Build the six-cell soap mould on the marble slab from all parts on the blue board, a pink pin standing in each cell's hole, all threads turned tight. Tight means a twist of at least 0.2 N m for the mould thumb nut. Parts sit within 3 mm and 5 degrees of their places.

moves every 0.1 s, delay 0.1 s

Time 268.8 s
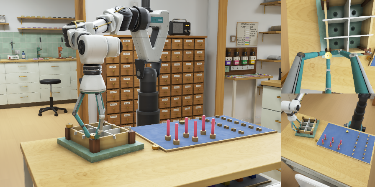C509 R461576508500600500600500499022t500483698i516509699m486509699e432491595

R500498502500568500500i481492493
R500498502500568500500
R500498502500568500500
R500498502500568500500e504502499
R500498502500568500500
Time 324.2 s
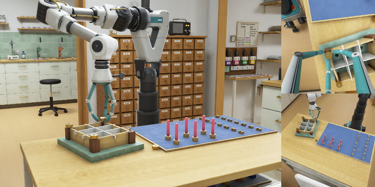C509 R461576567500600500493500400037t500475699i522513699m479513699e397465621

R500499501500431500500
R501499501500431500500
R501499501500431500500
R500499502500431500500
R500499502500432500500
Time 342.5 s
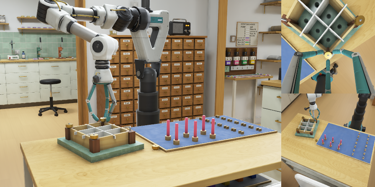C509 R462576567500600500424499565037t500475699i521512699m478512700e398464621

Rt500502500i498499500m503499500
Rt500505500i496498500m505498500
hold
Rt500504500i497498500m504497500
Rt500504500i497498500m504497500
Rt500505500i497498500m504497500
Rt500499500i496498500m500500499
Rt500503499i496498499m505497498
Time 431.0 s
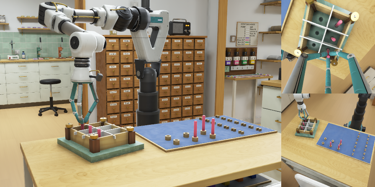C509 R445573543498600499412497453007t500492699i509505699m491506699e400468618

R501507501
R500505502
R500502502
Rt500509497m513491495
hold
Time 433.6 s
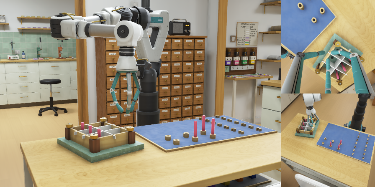C509 R490563544499600499427498431026t500481699i516509699m483510699e418484602

R574495503500487499500
R574495504500486499500e556516478
R574496504500484499500e558512480
R574497504500482499500
R572500504500484499500
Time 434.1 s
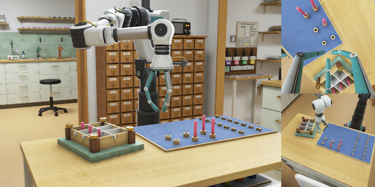C509 R523561545499600500443499418026t500481699i516509699m483510699e443492591

R568503503500489500500
R555508503
R540512503
R521515502
R509515502
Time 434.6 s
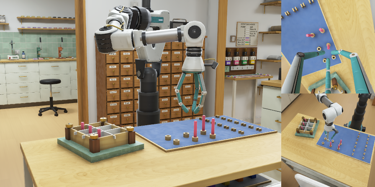C509 R550564546499600500456500410026t500481699i516509699m483510699e468497587

R502511501
R500505501
hold
hold
hold
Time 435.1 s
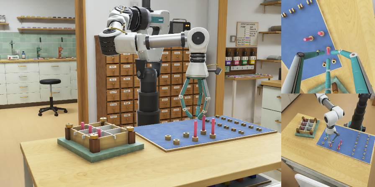C509 R552569546500600500456500410026t500481699i516509699m483510699e470499587

R500505501
R500512501500500499500
R500518501
R500517501
R500512501e502502500
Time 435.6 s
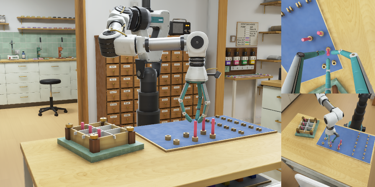C509 R552573546500600500456500410026t500481699i516509699m483510699e470501588

hold
hold
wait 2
Rt500502500i498499500m502499500
Rt500504500i496498500m504498500
hold
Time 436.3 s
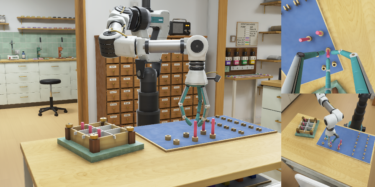C509 R552576546500600500456500410025t500481699i516509699m484509699e470501588

Rt500504500i496498500m504498500
R500499502t500504500i496498500m504498500
Rt500504500i496498500m504498500
Rt500504500i496498500m504497500
Rt500504500i496498500m504497500
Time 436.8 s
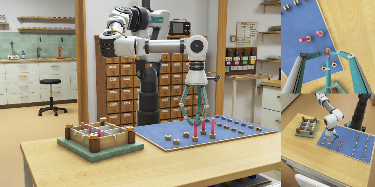C509 R552576546500600500456500410011t500488699i510506699m490506699e469501588

Rt500501500i497498499m503498499
Rt500505497i492495496m508495496
Rt500509496i487492494m513492494
Rt500510496m513493494
R500498501
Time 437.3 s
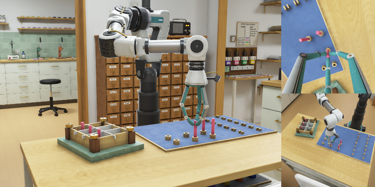C509 R552576546500600500456500410007t500489699i508505699m491505699e469501588

R500494501
R500490501
R500483501
R500477502
R500471502
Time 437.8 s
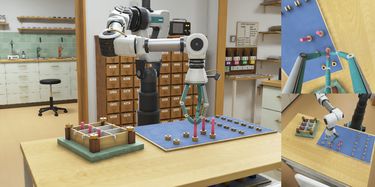C509 R552573546501600500456500410007t500489698i508505699m492505699e469500588

R500468502
R500472501
R500479501
R500489502
hold
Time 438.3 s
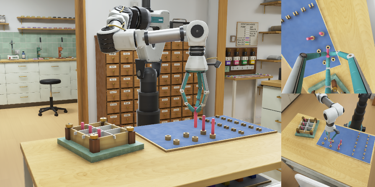C509 R552562546501600500456500410007t500489698i508505699m492505699e469496586

R500497501
hold
hold
R494497500500501500500
R485496499500503500500
R468493495500506501500
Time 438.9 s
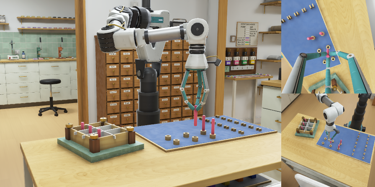C509 R552561546500600500456500410007t500489698i508505699m492505699e469496586

R453490492500509501500
R438488489500512500500e448488506
R429487488500514500500
R424485486500516500500
R423485486500516501500
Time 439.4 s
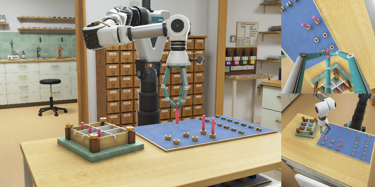C509 R531557542500600500444500417007t500489698i508505699m492505699e451492588

R423485486500516501500
R424486486500516501500
R425487486500517501500
R428493487500517501500
R440511489500513501500
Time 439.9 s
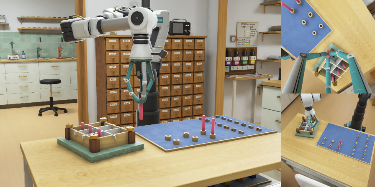C509 R497552535500600500425499434007t500489698i508505699m492505699e428485596

R454530492500508501500
R473543496e490504508
R487545499e497505503
R496536501e501507501
R499525501
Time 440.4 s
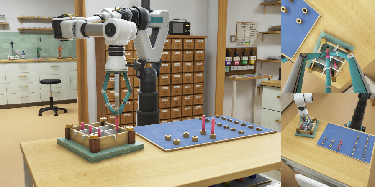C509 R478564531499600501417499444007t500489698i508505699m492505699e419484601

R500513501
R501506502
R501501502
hold
hold
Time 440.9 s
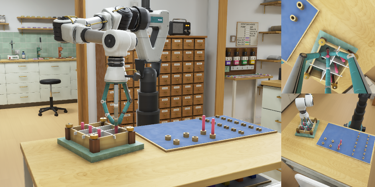C509 R477571531498600500417499444007t500489698i508505699m492505699e420485601

R500501502499501499500
R501504503i488492494m513494494
R501507503
R501508502
R500508501
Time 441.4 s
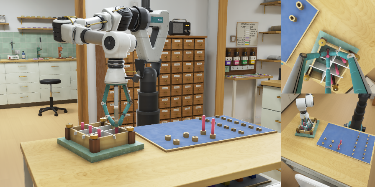C509 R478573531499600499417499444007t500489698i508504699m492505699e419486602

R500507501
R500505502
hold
R500500501
R500499501
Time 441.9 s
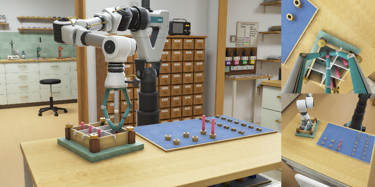C509 R478576531499600499417499444007t500489698i508504699m492505699e420487602

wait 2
R500498502t500508498i489493496m511494496
Rt500504499i495497498m505497498
R500497502t500499500i501500500m500501500
Ri501500500m499501500
Rt500498500i501501500m499501500
R501497501t500498500i501501500m498501500
R500492501t500496500i503502500m497502500
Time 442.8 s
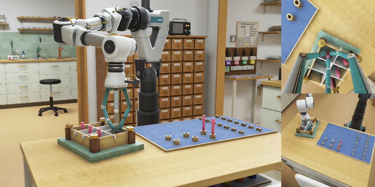C509 R478576531499600499417499444011t500488699i510505699m490506699e419487602

R501485502t500495500i506503500m494503500
R503478503i505503500
R510473505
R524475511t500499500
R540479518500499500500t500499501
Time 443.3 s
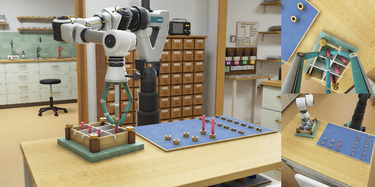C509 R479570532499600499417499444024t500482699i516509699m484509699e419485602

R555485525500492500500
R563488528500485500500i501501500
R567491531500481500500e531511484
R568492531500481500500
R568493531500483500500
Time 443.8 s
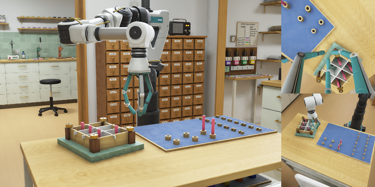C509 R501564541500600499426499433025t500481700i517510699m484509699e427489597

R569495531501484500500
R569496531501485500500
R569495531500484500500e548511486
R568495531500482499500
R568497531500480499500
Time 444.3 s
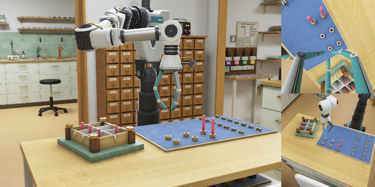C509 R531562554499600499444499417026t500481700i517510699m484509699e447495590

R566500530501483500500
R562502529500487500500
R551507524
R537512518
R520515510
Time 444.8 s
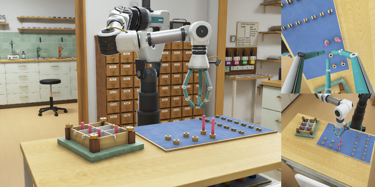C509 R559563567500600500465500406026t500481700i517510699m484509699e470499587

R508516505
R502511501
R500506501e498500500
hold
hold
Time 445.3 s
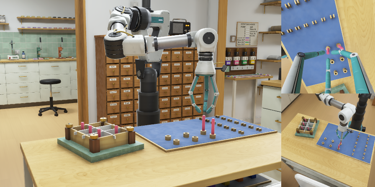C509 R565569569500600500465500406026t500481700i517510699m484509699e475502588

hold
R500502502
R499506502
R499511502
R500515502
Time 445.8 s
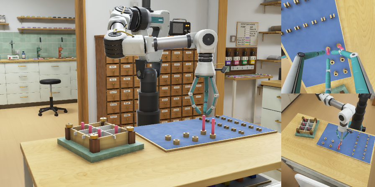C509 R564570569500600500465500406026t500481700i517510699m484509699e475502588

R500514501
R500511502
R500506502
R500503502
hold
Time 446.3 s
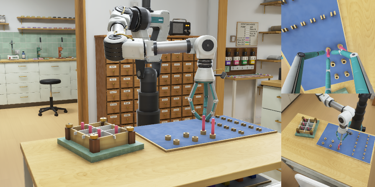C509 R564576569500600500465500406026t500481700i517510699m484509699e474504589

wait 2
Rt500504500i498499501m501499501
Rt500506500i496498501m503498501
Rt500506500i496498500m504498500
Rt500506500i495497500m505497500
Rt500506500i495497500m505497500
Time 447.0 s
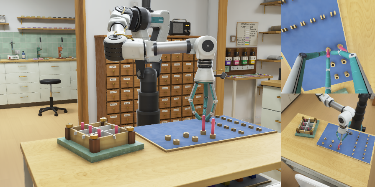C509 R564576569500600500465500406017t500487700i514508700m486508700e474505589

Rt500506500i495497500m505497500
Rt500506500i495497500m505497500
Rt500504498i495497497m505497497
Rt500507496i489493495m510494495
Rt500511495i484490493m515491493
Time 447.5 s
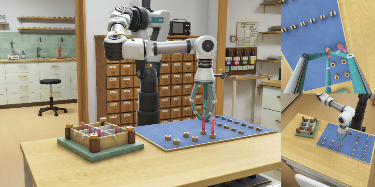C509 R564576569500600500465500406008t500492700i510506701m490506701e474505589

Ri485491494
R501495501m514492494
R501490501m514493494
R501483501
R500477502
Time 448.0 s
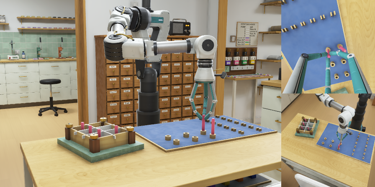C509 R564575569500600500465500406006t500493699i510506700m491505699e474504589

R500471502
R499468502
R500472501
R500480501
R500489501
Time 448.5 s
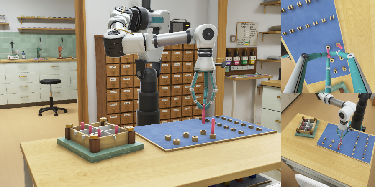C509 R564563569500600499465500406006t500493699i510506700m491505699e474500588

R500494501
hold
hold
Rm515494494
hold
